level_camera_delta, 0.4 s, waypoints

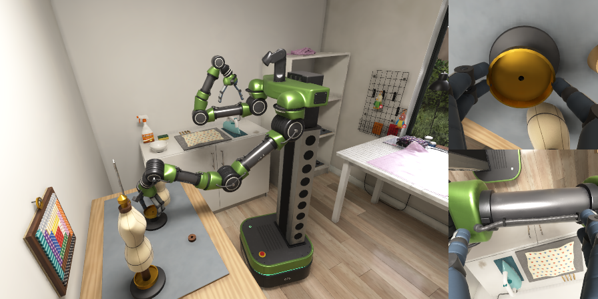R 28 316 1404, 0 100 0, -98 0 -21, 126, tips 0 -75 146, 12 74 147, -12 74 147. L -367 670 793, 0 100 0, -90 0 43, 72, tips 0 43 145, 12 -46 146, -12 -46 147. Base. Camera 1599, -2 43 90, 100 5 0

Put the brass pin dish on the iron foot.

R500500499500500500500 L499504502500500500485t500486498i500512499m500511499 B500499500
